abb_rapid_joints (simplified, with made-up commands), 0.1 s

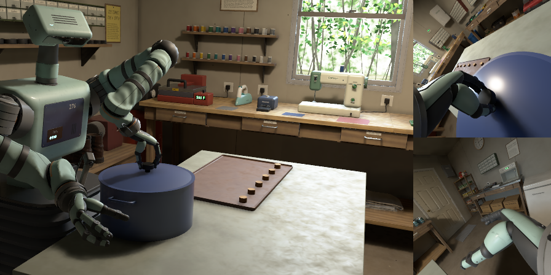R joints 86 94 -103 122 25 -80 -142, 555 -426 208, 92 18 -34, 19 -98 0, 81, tips 13 -10 103, 20 86 105, 5 88 105. L joints 127 30 -101 118 -120 112 -56, 375 40 184, 0 0 -100, -59 -81 0, 29, tips 14 -18 105, 20 -60 106, 5 -59 105. Torso joints 239. Base. Camera 979 -1097 571, -34 91 -23, 93 35 5
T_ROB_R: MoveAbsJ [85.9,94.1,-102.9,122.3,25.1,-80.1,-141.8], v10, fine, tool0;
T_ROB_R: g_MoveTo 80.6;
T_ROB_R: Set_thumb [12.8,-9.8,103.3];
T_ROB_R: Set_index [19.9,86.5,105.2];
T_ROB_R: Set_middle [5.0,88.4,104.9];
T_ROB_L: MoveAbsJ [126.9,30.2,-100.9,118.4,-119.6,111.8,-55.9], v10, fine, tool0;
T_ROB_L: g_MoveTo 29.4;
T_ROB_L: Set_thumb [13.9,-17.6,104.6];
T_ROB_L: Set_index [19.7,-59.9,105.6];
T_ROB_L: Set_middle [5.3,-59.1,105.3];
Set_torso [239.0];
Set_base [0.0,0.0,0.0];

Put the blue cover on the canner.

T_ROB_R: Set_thumb [12.9,-10.7,103.2];
T_ROB_R: Set_index [19.9,88.0,104.9];
T_ROB_L: MoveAbsJ [126.6,30.2,-101.0,118.6,-119.8,111.6,-55.6], v20, fine, tool0;
T_ROB_L: g_MoveTo 8.3;
T_ROB_L: Set_thumb [13.9,-25.6,102.6];
T_ROB_L: Set_index [19.2,-55.4,105.1];
T_ROB_L: Set_middle [5.3,-55.1,103.7];
Set_base [0.0,-0.1,0.0];
